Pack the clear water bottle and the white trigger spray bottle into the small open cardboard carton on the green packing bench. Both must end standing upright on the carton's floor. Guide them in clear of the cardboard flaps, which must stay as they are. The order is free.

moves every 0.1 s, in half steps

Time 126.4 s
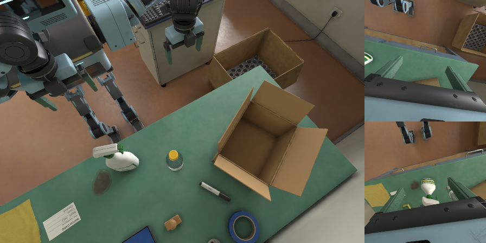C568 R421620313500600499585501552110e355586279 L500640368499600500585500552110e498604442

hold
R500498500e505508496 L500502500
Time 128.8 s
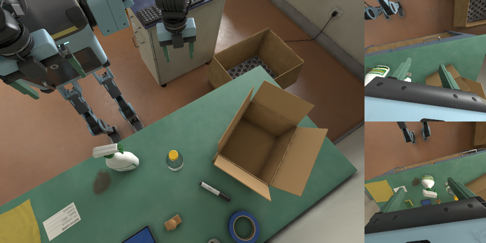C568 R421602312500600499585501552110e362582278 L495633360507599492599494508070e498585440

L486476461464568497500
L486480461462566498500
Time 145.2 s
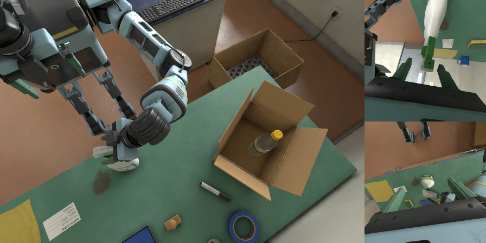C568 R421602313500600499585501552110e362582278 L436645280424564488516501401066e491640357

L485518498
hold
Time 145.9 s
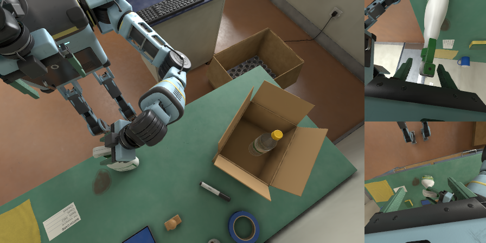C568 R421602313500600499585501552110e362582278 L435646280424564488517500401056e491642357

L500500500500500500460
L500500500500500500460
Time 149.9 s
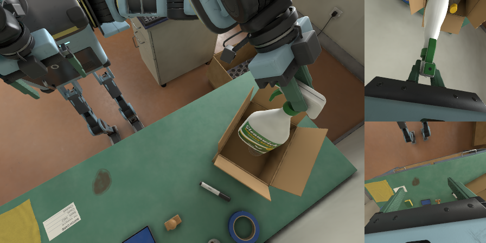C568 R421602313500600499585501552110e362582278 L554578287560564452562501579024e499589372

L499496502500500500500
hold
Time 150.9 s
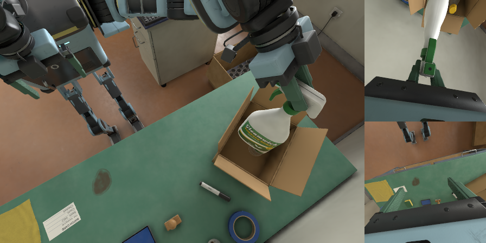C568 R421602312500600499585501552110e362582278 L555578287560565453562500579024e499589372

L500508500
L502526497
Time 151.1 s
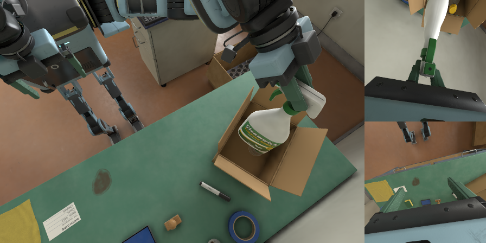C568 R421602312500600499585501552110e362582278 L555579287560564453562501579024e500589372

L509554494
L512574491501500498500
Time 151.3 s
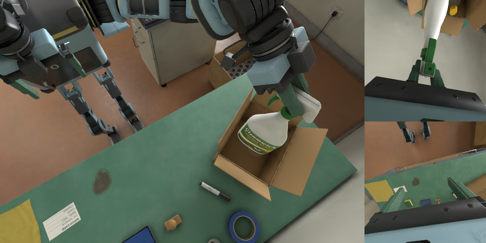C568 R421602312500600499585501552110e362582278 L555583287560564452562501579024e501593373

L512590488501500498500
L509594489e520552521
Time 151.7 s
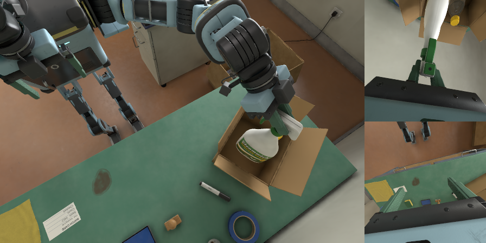C568 R421602312500600499585501552110e362582278 L558606284561564452562500579024e506605377

L503600499e514548520
L502598501e512544519
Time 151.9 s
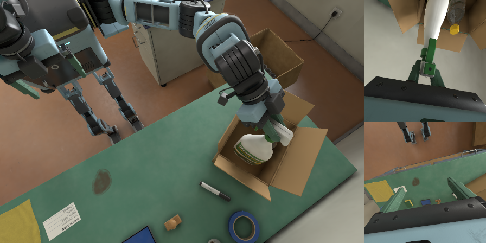C568 R421602312500600499585501552110e362582278 L559617283561564452562500579024e508611380

L499594502
L496592502
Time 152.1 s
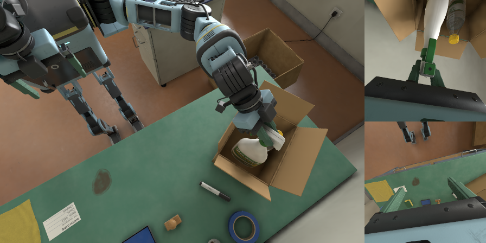C568 R421602312500600499585501552110e362582278 L559628283560564452562500579024e509616382

L497572501
L497558501
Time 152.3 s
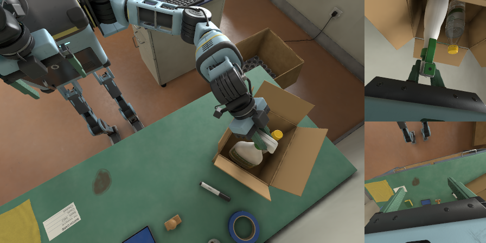C568 R421602312500600499585501552110e362582278 L559637283560564452562500579024e509620383

L496536502
L498516503
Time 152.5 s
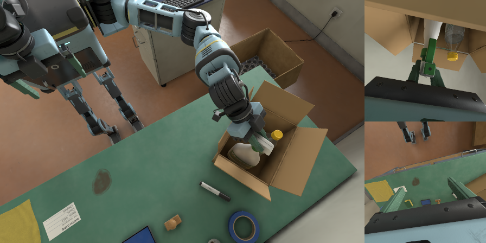C568 R421602312500600499585501552110e362582278 L559642283560564452562500579024e509622384

L499508502
L499510502
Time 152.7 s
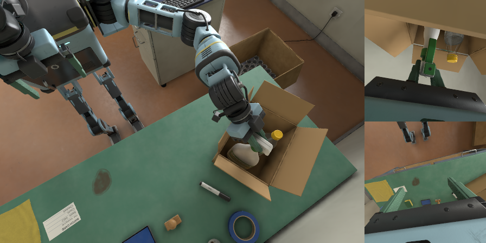C568 R421602312500600499585501552110e362582278 L559644283560564452562500578024e509623384

L499508502
L499504502
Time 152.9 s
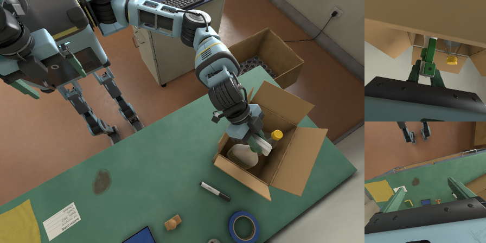C568 R421602312500600499585501552110e362582278 L559645283560564452562500579024e509623384

hold
hold
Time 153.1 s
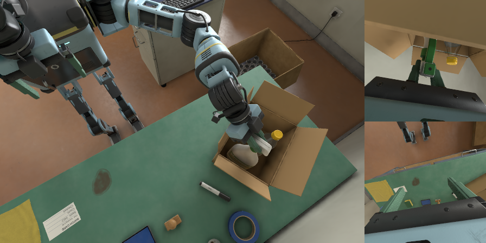C568 R421602313500600499585501552110e362582278 L559645283560564452562500579024e509624384

hold
L500502500500500500540
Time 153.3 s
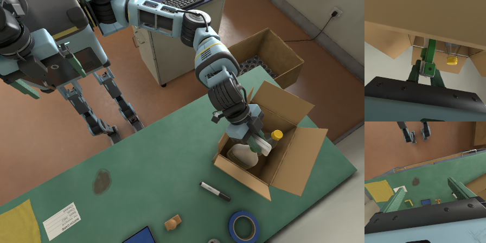C568 R421602313500600499585501552110e362582278 L559645283560564452562500578024e509624384

L500502500500500500540
L499502502500500500538
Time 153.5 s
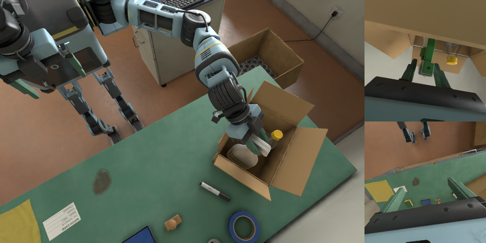C568 R421602313500600499585501552110e362582278 L559645283560564452562500578049e509624384

hold
L500502500
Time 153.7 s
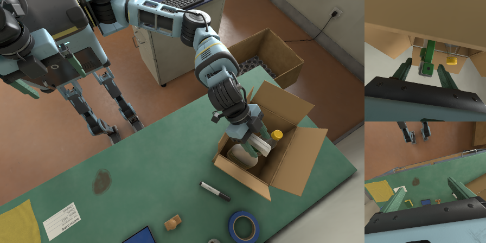C568 R421602313500600499585501552110e362582278 L559646283560564452562500578066e509624384

hold
L500498500
L496492502500498500500
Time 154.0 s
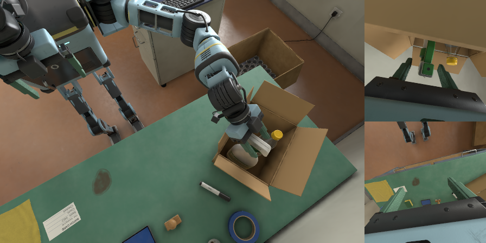C568 R421602313500600499585501552110e362582278 L559646283560564452562500578066e509624384

L491480506
L484460514e505476510
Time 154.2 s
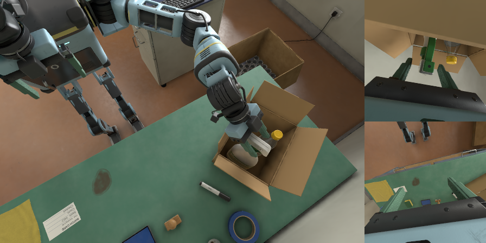C568 R421602313500600499585501552110e362582278 L558644284561564453561500579066e509623385

L476444520
L464432527
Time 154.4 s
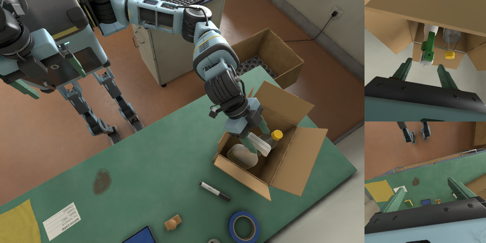C568 R421602313500600499585501552110e362582278 L556638286561564453561500579066e510620387

L456432537502500501500
L450436544
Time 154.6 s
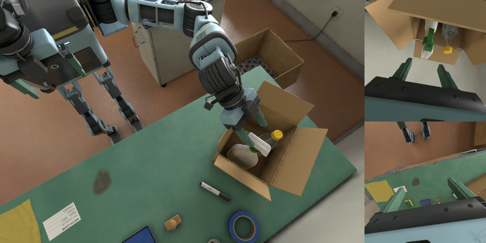C568 R421602313500600499585501552110e362582278 L551630290561564453561500579066e511618390

L444444550
L440456555
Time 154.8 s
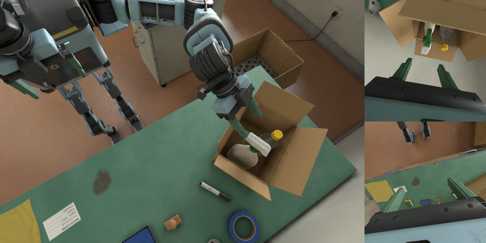C568 R421602313500600499585501552110e362582278 L545624295561564453561500579066e511616394

L439464557
L445472551e503486537
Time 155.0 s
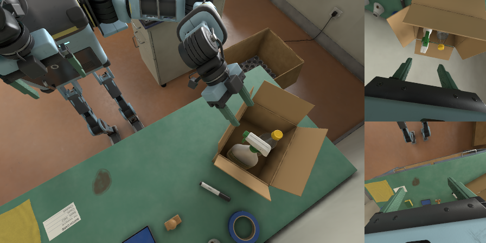C568 R421602313500600499585501552110e362582278 L540621300561564453561500579066e512615399

L456478541e502486532
L471486529
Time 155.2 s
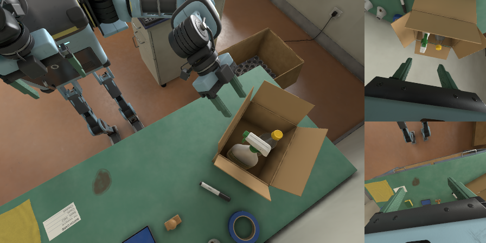C568 R421602313500600499585501552110e362582278 L534618306561564453561500579066e512613402

L482492517
hold
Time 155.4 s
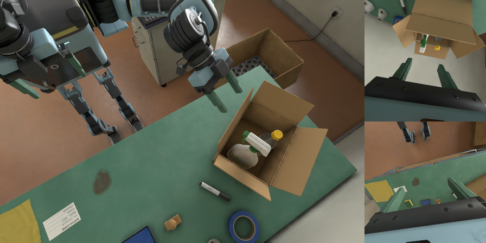C568 R421602313500600499585501552110e362582278 L532617308561564453561500579066e512613404

L497500501
hold
hold
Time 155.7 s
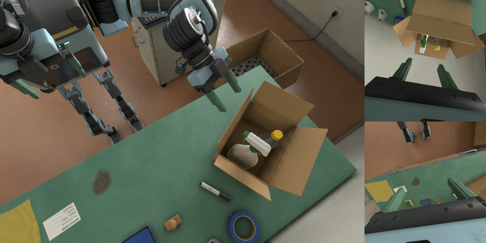C568 R421602313500600499585501552110e362582278 L532617308561564453561500579066e512613404

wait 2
L503500499
hold
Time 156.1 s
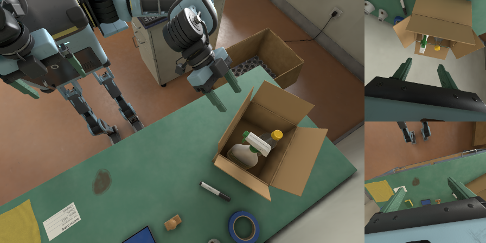C568 R421602313500600499585501552110e362582278 L532617308561564453561500579066e512613404

hold
hold
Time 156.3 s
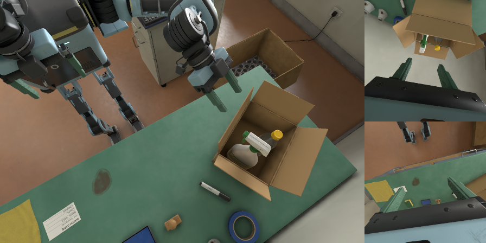C568 R421602313500600499585501552110e362582278 L532617308561564453561500579066e512613404

hold
hold
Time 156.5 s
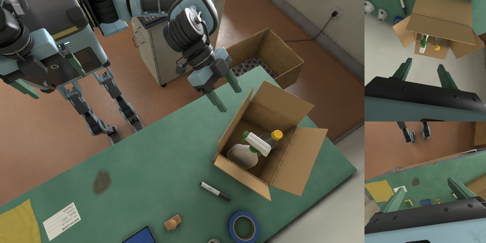C568 R421602313500600499585501552110e362582278 L532617308561564453561500579066e512613404

hold
hold
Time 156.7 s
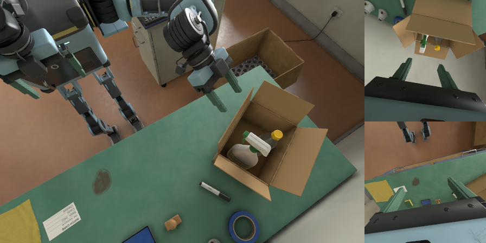C568 R421602313500600499585501552110e362582278 L532617308561564453561500579066e512613404

hold
hold
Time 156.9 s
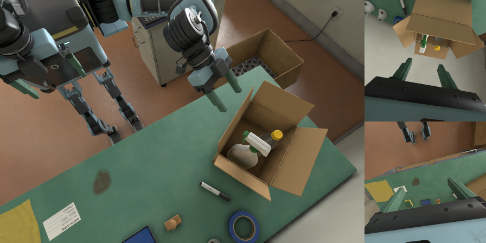C568 R421602313500600499585501552110e362582278 L532617308561564453561500579066e512613404

done
